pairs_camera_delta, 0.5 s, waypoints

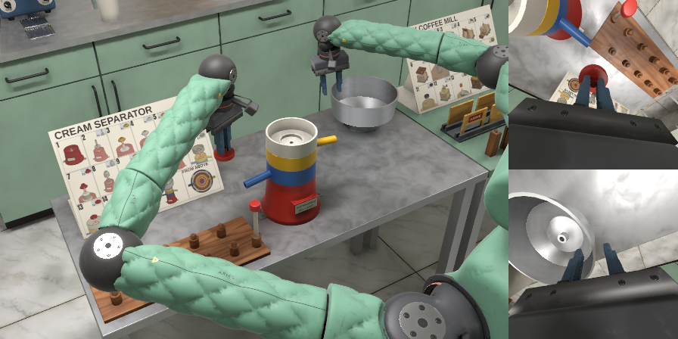R 253 -262 1820, 15 77 62, -96 25 -8, 38. L -77 -55 1407, 3 80 60, -61 49 -62, 13. Base. Camera 1046, -3 -80 -60

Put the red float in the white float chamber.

R: position x=+0 y=+0 z=+0 | L: position x=+127 y=-85 z=-12 rotation rx=+0.0 ry=+0.1 rz=-0.1 grip=-13 | base forward=+0 left=+0 turn_left=+0.0
